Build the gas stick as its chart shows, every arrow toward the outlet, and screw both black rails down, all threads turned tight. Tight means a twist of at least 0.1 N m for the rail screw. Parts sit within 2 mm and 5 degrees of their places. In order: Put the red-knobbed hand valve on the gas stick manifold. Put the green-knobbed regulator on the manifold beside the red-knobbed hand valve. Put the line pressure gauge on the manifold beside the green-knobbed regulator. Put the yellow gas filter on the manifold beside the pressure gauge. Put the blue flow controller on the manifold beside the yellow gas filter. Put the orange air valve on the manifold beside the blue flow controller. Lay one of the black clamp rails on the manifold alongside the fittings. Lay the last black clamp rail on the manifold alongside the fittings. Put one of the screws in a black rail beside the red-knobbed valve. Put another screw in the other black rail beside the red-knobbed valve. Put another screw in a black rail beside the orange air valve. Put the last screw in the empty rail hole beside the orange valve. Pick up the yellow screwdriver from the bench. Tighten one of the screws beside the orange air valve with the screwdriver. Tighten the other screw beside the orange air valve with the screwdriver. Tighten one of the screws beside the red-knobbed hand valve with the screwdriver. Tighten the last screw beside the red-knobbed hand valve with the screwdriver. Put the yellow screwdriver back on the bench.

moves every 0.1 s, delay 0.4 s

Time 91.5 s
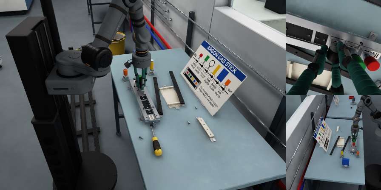C536 R497692531499600499404500527026e481564513

hold
hold
hold
hold
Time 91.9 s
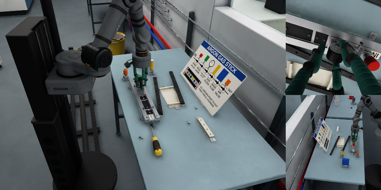C536 R497692531499600499404500527038e481564513

R500491500
R500479500
R499465500
R500458504500497500508
R505467521500487500500
R510482539500477500500
R512495551499471501500
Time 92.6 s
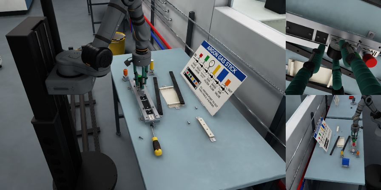C536 R497688531499600499404500527038e478561511

R513502555499469500500
R513504555500469500500
R513504554501468500500
R513505554502468499500
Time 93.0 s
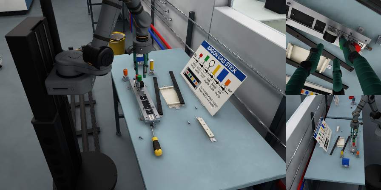C536 R499674539500600500400500509046e473555509

R513505554502469499500
R513504553501469499500
R513504551501470499500
R511506545501474499500
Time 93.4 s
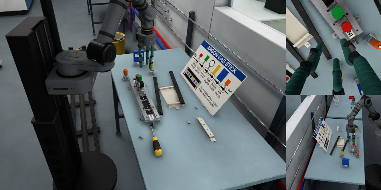C536 R505675563499600498408498461046e479562527

R509507535501479499500
R505509522501486499500
R503511511501493499500
R502507504
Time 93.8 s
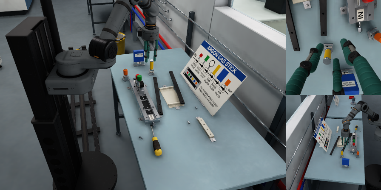C536 R511677586499600499435498424046e484571545

hold
hold
hold
hold
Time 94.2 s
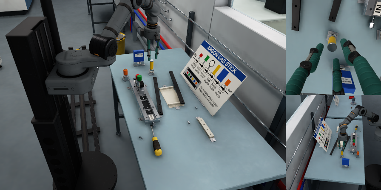C536 R513681597499600499454499411046e486578554

R501509500
R501518500
R501519500
R501514500500499500500
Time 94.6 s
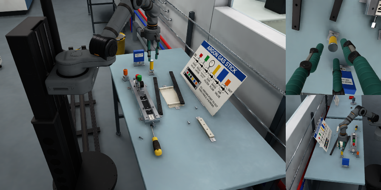C536 R513682597500600500454500411046e486578554

R500507500
hold
hold
R500500500500500500460
